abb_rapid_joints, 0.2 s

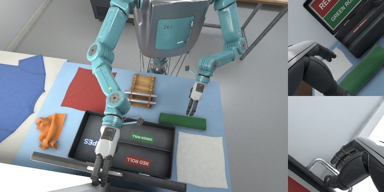R joints 63 35 -43 66 -23 -39 73, 755 -411 1204, 77 -31 -56, 52 -21 83, 30, tips 16 24 124, 21 68 125, 4 68 125. L joints 47 22 -62 105 18 -67 41, 501 10 979, 19 -10 -98, -87 45 -21, 96, tips 15 12 123, 21 -105 125, 4 -106 125. Torso joints 391. Base. Camera 765 -314 1683, -45 12 -89, 19 98 3
T_ROB_R: MoveAbsJ [63.5,35.1,-43.0,65.6,-23.2,-38.9,73.3], vmax, fine, tool0;
T_ROB_R: g_MoveTo 29.5;
T_ROB_R: Set_thumb [15.6,23.9,124.0];
T_ROB_R: Set_index [21.4,68.5,125.3];
T_ROB_R: Set_middle [4.1,68.5,125.2];
T_ROB_L: MoveAbsJ [47.5,22.1,-61.5,105.2,18.3,-66.6,41.1], vmax, fine, tool0;
T_ROB_L: g_MoveTo 96.0;
T_ROB_L: Set_thumb [14.6,12.0,123.0];
T_ROB_L: Set_index [21.3,-104.5,124.6];
T_ROB_L: Set_middle [3.6,-106.5,124.8];
Set_torso [391.2];
Set_base [0.0,0.0,0.0];

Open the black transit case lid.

T_ROB_R: MoveAbsJ [63.9,35.5,-43.4,66.0,-20.8,-39.3,71.6], vmax, fine, tool0;
T_ROB_R: g_MoveTo 57.3;
T_ROB_R: Set_thumb [18.3,13.9,125.0];
T_ROB_R: Set_index [21.4,67.5,125.2];
T_ROB_R: Set_middle [3.5,92.0,127.7];
T_ROB_L: MoveAbsJ [47.6,21.9,-61.5,104.6,18.5,-66.4,41.0], vmax, fine, tool0;
T_ROB_L: Set_thumb [14.6,11.6,123.5];
T_ROB_L: Set_index [21.4,-106.9,124.2];
T_ROB_L: Set_middle [3.6,-106.7,124.8];
